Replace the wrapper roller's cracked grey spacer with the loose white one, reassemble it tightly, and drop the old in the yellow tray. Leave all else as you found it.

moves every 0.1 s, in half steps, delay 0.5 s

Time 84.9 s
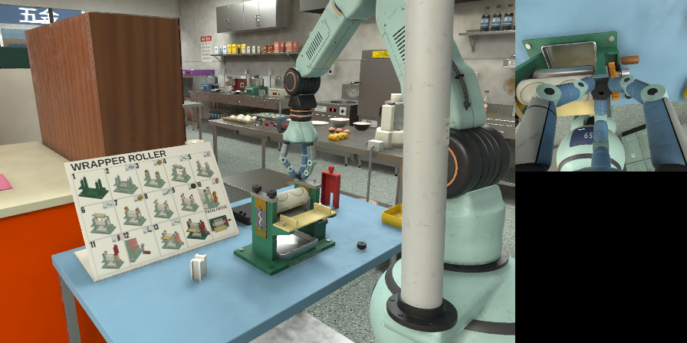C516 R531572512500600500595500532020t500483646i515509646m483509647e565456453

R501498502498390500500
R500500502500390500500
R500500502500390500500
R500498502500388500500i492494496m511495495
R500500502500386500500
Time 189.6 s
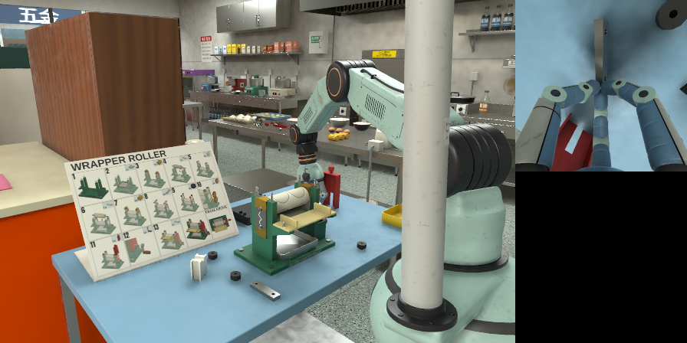C516 R549612557516597482429524567000t500491645i507503644m494503645e561507497

Rt500503501i497499501m502499501
Rt500502499i498499499m502499499
Rt500505498i494497497m506497497
hold
R498500500500502500500t500505498
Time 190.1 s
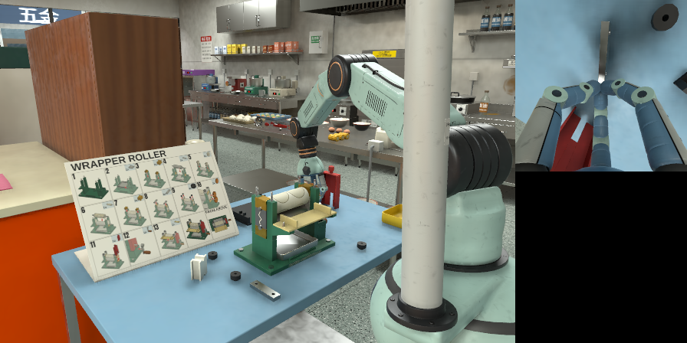C516 R549609557516597482429524567001t500491647i508504647m493504647e561505497

R490500489508514502500
R480500479516530504500
R474500471519546507500
R473502469522556511500
R478510472521556513500
R483520477518550512500
R493528488510532509500
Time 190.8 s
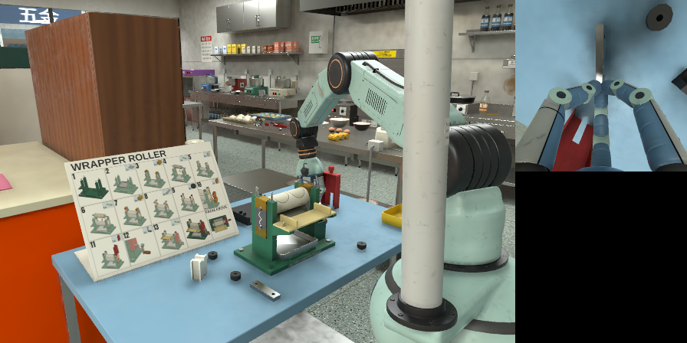C516 R547609555513598486437519575000t500492647i507504647m494504647e561501495

R501528496
R507520498
R511506498500500500500
R511500497
R511498497
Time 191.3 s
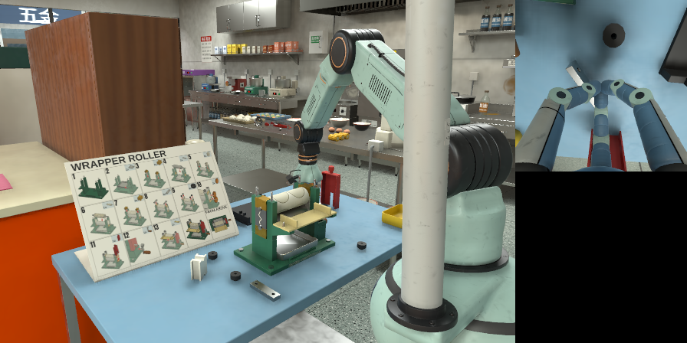C516 R541614549500600500476500597000t500492647i507504647m494504647e561491490

R511498497
R513498497
R513498497i495497497m505497497
R511496497
R507484498
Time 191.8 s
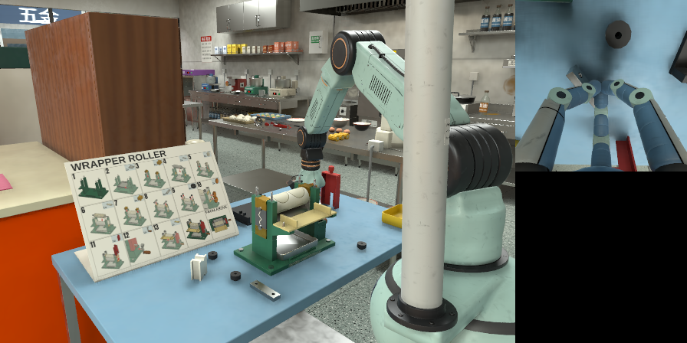C516 R544615549500600500477500597000t500492647i507504647m494504647e562492490

R500472500
R498464501
R498466500m504497497
R498478500
Ri496497497
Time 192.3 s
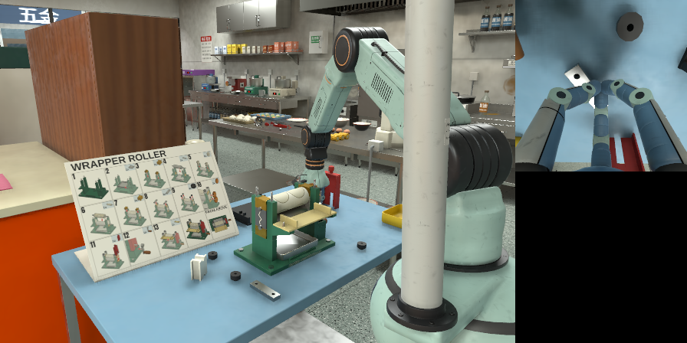C516 R547613548500600500477500597000t500492647i507504647m494504647e563489489

hold
hold
R500482500500494500500t500501499i498499499m502499499
R500462500500486500500t500487501i511506501m489506501
R500440500500474500500t500470500i526515501m473515501
